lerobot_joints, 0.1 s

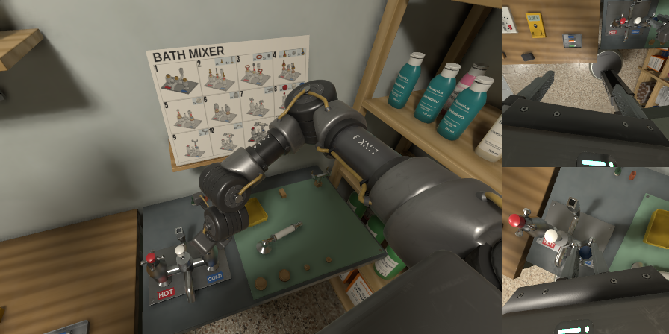R joints 87 17 -115 118 -58 -40 -23, 477 -79 167, 41 20 -89, 45 -89 1, 23. L joints 152 37 -122 123 -72 45 146, 397 271 532, 0 0 -100, -39 -92 0, 110. Torso joints 926. Base. Head -27 43. Camera 120 -38 763, 65 -33 -69, -46 -89 0
{"right_j1.pos": 87.3, "right_j2.pos": 17.2, "right_j3.pos": -114.8, "right_j4.pos": 118.2, "right_j5.pos": -58.4, "right_j6.pos": -39.7, "right_j7.pos": -22.6, "right_grip.pos": 21, "left_j1.pos": 152.3, "left_j2.pos": 36.5, "left_j3.pos": -122.1, "left_j4.pos": 122.6, "left_j5.pos": -72.0, "left_j6.pos": 45.0, "left_j7.pos": 146.2, "left_grip.pos": 100, "t1.pos": 925.5, "forward.pos": 0.0, "left.pos": 0.0, "turn_left.pos": 0.0, "pan.pos": -27.3, "tilt.pos": 43.4}

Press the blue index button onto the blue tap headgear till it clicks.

{"right_j1.pos": 87.1, "right_j2.pos": 17.1, "right_j3.pos": -114.8, "right_j4.pos": 117.4, "right_j5.pos": -58.2, "right_j6.pos": -38.5, "right_j7.pos": -23.2, "right_grip.pos": 12, "left_j1.pos": 152.3, "left_j2.pos": 36.3, "left_j3.pos": -122.3, "left_j4.pos": 122.1, "left_j5.pos": -72.2, "left_j6.pos": 45.1, "left_j7.pos": 145.7, "left_grip.pos": 100, "t1.pos": 924.5, "forward.pos": 0.2, "left.pos": 0.0, "turn_left.pos": 0.0, "pan.pos": -27.1, "tilt.pos": 43.4}
